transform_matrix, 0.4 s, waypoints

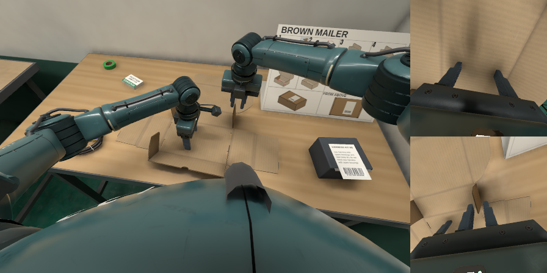R 577 -22 103, 13 -1 -99, -8 -100 0, 22. L 475 124 15, 0 0 -100, -100 7 0, 74. Base. Head 9 54. Camera 98 11 555, 58 10 -81, 16 -99 0
right matrix: 0.988 -0.082 0.134 0.577 -0.081 -0.997 -0.012 -0.022 0.134 0.001 -0.991 0.103; gripper: 0.022
left matrix: -0.066 -0.998 0.000 0.475 -0.998 0.066 -0.002 0.124 0.002 0.000 -1.000 0.015; gripper: 0.074
base: 0.000 0.000 0.000
head: 0.162 0.944

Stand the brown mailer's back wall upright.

right matrix: 0.987 -0.081 0.140 0.603 -0.080 -0.997 -0.014 -0.020 0.141 0.003 -0.990 0.093
left matrix: -0.075 -0.997 -0.016 0.473 -0.997 0.075 0.001 0.124 0.000 0.016 -1.000 -0.005; gripper: 0.075
head: 0.179 0.933
